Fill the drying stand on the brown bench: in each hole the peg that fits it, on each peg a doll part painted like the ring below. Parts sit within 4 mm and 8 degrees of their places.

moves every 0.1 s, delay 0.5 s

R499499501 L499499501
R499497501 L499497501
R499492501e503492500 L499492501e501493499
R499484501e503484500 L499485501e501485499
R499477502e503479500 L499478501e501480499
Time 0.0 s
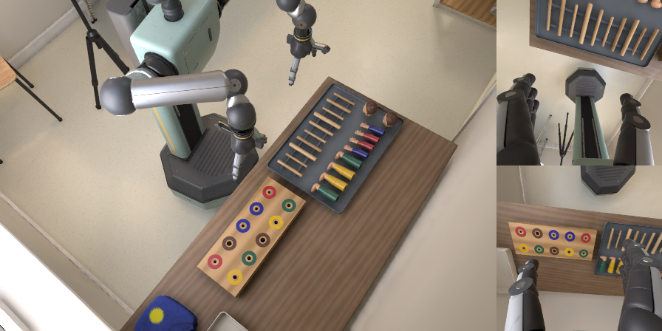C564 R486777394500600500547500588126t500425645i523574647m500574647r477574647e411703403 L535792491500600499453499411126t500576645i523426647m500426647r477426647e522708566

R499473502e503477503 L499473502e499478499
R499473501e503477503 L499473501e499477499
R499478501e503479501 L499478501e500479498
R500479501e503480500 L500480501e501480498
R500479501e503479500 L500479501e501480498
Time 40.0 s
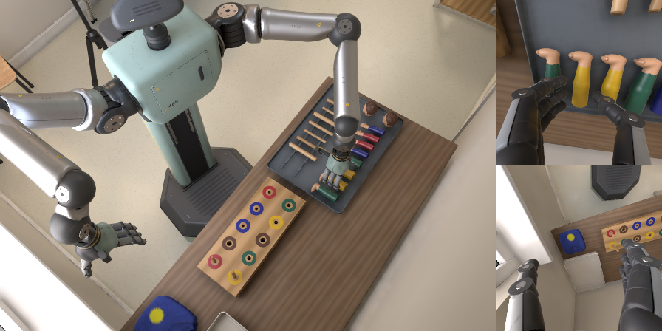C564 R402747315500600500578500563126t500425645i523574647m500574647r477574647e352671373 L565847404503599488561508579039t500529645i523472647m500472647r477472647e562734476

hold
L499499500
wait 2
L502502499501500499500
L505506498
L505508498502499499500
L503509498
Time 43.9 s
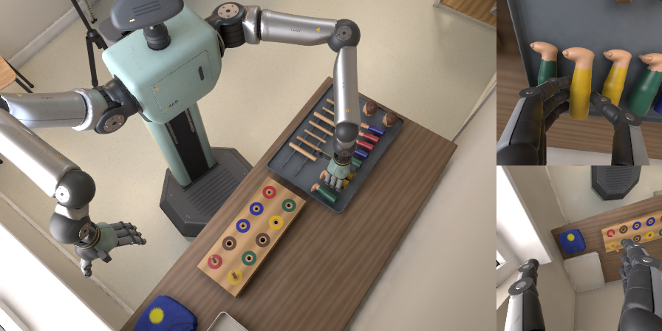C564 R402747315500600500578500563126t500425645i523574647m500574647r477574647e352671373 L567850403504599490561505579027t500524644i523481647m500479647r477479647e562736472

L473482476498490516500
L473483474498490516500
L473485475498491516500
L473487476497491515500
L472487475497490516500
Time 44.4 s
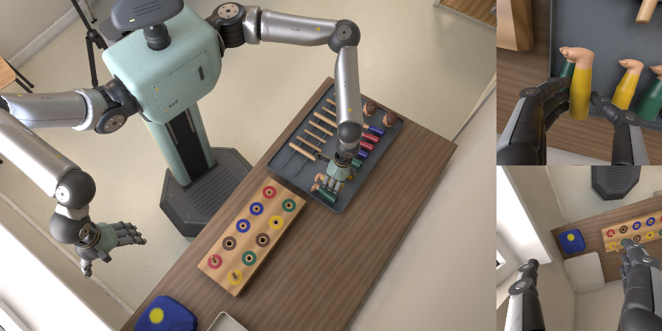C564 R402747315500600500578500563126t500425645i523574647m500574647r477574647e352671373 L559843396488598488549517585027t500524644i523481647m500479647r477479647e561736470

L471487475497490516500
L471488475497490516500
L471489475497490516500e498512493
L471489475498490516500
L470489475498490516500
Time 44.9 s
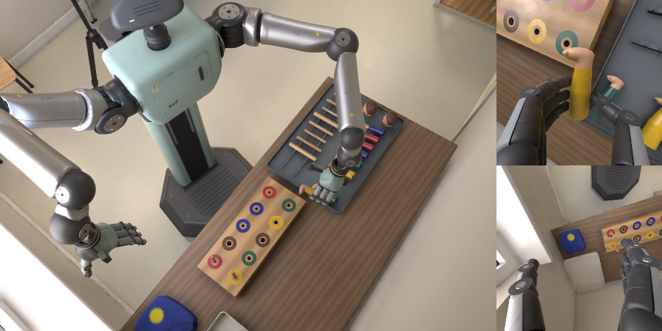C564 R402747314500600500578500563126t500425645i523574647m500574647r477574647e352671373 L543836382462590480526531592027t500524644i523481647m500479647r477479647e560741466

L471489475497490515500
L471490475497490516500
L470490475497491516500
L470491475497490516500
L471491475497490515500t500487496m500509497r500508497
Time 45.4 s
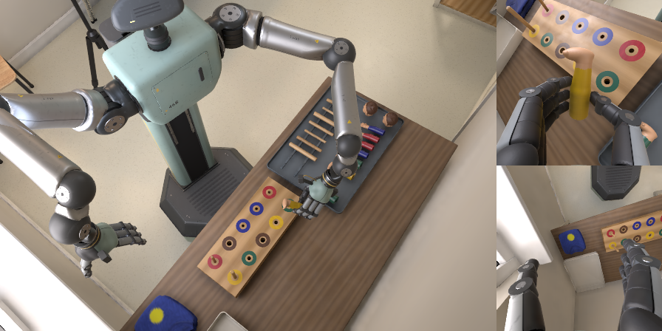C564 R402747314500600500578500563126t500425645i523574647m500574647r477574647e353671373 L526829367442575468498537593027t500524644i523481647m500479647r477479647e558748463

L470491476497490516500
L470491475497490516500e489526495
L470492475497490516500e488526494
L469492474497490516500
L470493475497490515500
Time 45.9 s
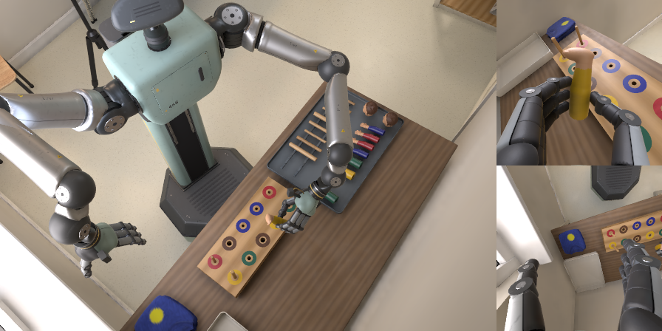C564 R402747314500600500578500563126t500425645i523574647m500574647r477574647e353671373 L508824352429552453467535588027t500524644i523481647m500479646r477479647e555762461

L470493474497490515500
L470495474497490516500
L471496473497490516500
L471498473497489516500
L475499476497490514500e471525488
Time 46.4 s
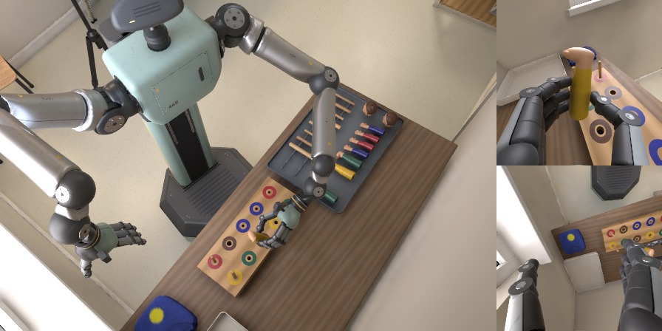C564 R402747314500600500578500563126t500425645i523574647m500574647r477574647e353671373 L491819337427529438443524578027t500524645i523481647m500480646r477479646e548777459

L479501480498492512500
L486502485498494509500
L491502491499495507500
L495501495
L497500499
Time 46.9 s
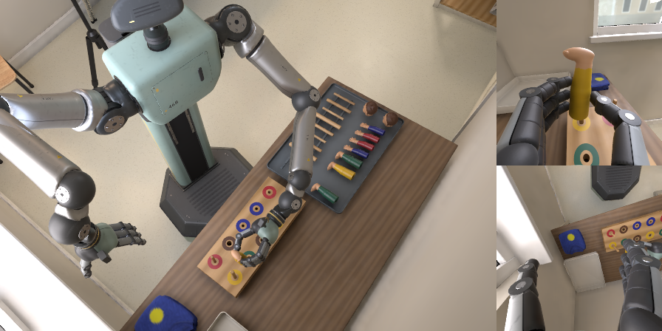C564 R402747314500600500578500563126t500425645i523574647m500574647r477574647e353671373 L476818323435506425425508566027t500524645i523481647m500480646r477479646e533793453

L499499500499499500500
hold
hold
hold
hold
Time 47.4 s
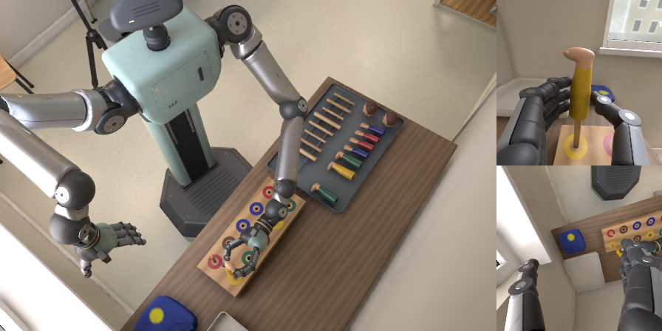C564 R402747314500600500578500563126t500425645i523574647m500574647r477574647e353671373 L472819319439501421421502561027t500524645i523481647m500480646r477479646e526798451

hold
L501499502
L501499503
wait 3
L500500501
L499502502
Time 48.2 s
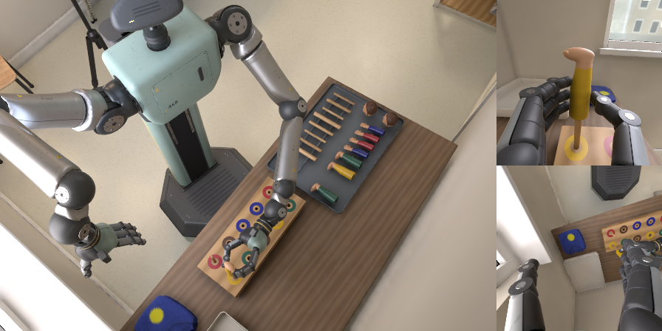C564 R402747314500600500578500563126t500425645i523574647m500574647r477574647e353671373 L472819318439500421421502561027t500524645i523481647m500480646r477479646e525799451

L499504502
L500505502
L500503502
L500502502
L500501502
L500501502
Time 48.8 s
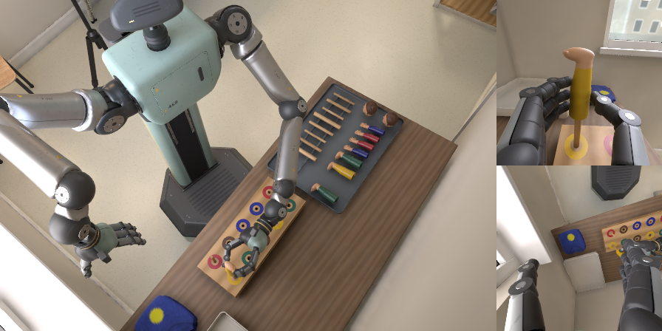C564 R402747314500600500578500563126t500425645i523574647m500574647r477574647e353671373 L472821319439500421421502561027t500524645i523481647m500480646r477479646e525799451

L500501501
L500501501t500487497m500510497
L500502501
L500503502
L500504502
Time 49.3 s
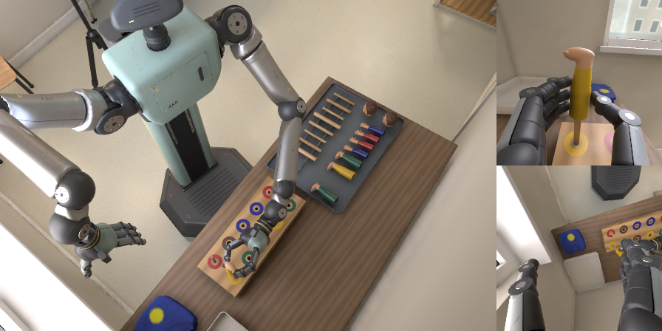C564 R402747314500600500578500563126t500425645i523574647m500574647r477574647e353671373 L472822319439500421421502561027t500524645i523481647m500480646r477479646e524799451

L500504502
L500505502
L500505501
L499504501
L499504502
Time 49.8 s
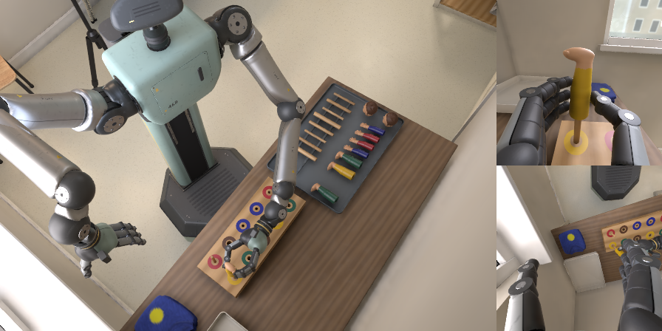C564 R402747314500600500578500563126t500425645i523574647m500574647r477574647e353671373 L472824319439500421421502561027t500524645i523481647m500480646r477479646e523800451

L500505502
L500504501
L500503501
Lt500486496r500507499
hold
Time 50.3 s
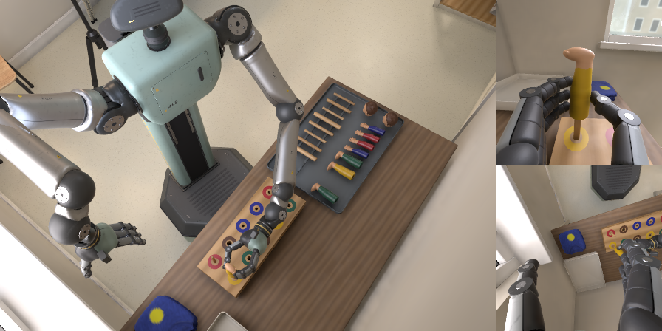C564 R402747314500600500578500563126t500425645i523574647m500574647r477574647e353671373 L471828319439500421421502561027t500524645i523481647m500480646r477479646e522801450

hold
Lt500493498i500503499m500505498r500504499
Lt500501500i500501500m500501500r500500499
Li500499500m500499500
Lt500501500i500499500r500499499
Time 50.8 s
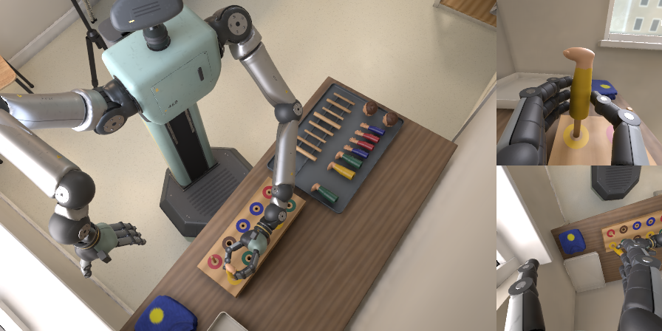C564 R402747314500600500578500563126t500425645i523574647m500574647r477574647e353671373 L471829319439500421421502561027t500524645i523481647m500480646r477479647e521801450

Li500498500m500499500r500499500
Lt500501500m500499500r500498500
Lt500505500i500495500m500495500r500495500
Lt500507499i500492500m500493500r500494500
Lt500505499m500494500
Lt500502499
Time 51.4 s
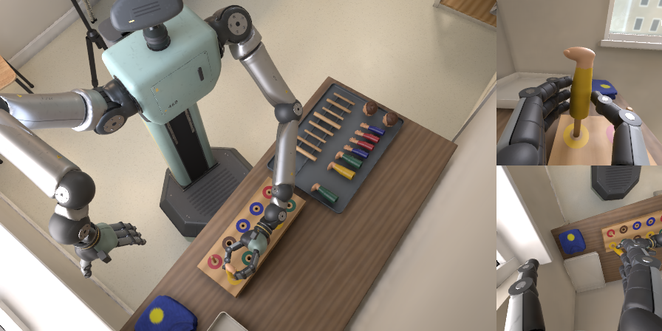C564 R402747314500600500578500563126t500425645i523574647m500574647r477574647e353671373 L472829319439500421421502561030t500526646i523480647m500478647r477478646e521801450

hold
Lt500499500
L502499504500501500500t500501500i500498500m500498500r500498500
L506499510500501499500
L513498518500503496500
